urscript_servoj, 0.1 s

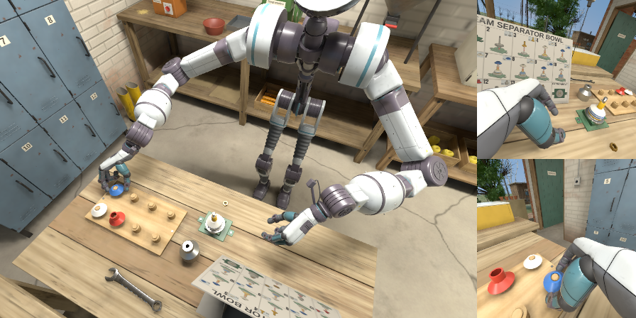R joints 34 61 -16 101 22 -58 102, 754 -565 36, 51 23 -83, 46 -89 4, 35, tips 22 19 153, 22 94 155, 9 55 83. L joints 54 49 -41 117 52 -47 64, 679 81 93, -1 -70 -71, -100 1 0, 19, tips 21 -30 153, 22 -85 155, 9 -54 93. Torso joints 475. Base. Camera 1013 90 899, -56 -23 -79, -40 92 2
servoj([0.5988, 1.0622, -0.2847, 1.7605, 0.3787, -1.0070, 1.7846]) # right
rq_move(181) # right
set_thumb([0.022, 0.019, 0.153]) # right
set_index([0.022, 0.094, 0.155]) # right
set_middle([0.009, 0.055, 0.083]) # right
servoj([0.9379, 0.8541, -0.7242, 2.0376, 0.9099, -0.8179, 1.1251]) # left
rq_move(214) # left
set_thumb([0.021, -0.030, 0.153]) # left
set_index([0.022, -0.085, 0.155]) # left
set_middle([0.009, -0.054, 0.093]) # left
set_torso([0.475])
set_base([0.000, 0.000, 0.0000])

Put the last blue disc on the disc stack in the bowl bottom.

servoj([0.6041, 1.0704, -0.2791, 1.7724, 0.3911, -1.0213, 1.7808]) # right
rq_move(213) # right
set_thumb([0.021, 0.024, 0.152]) # right
set_index([0.022, 0.089, 0.154]) # right
set_base([0.000, 0.000, 0.0002])
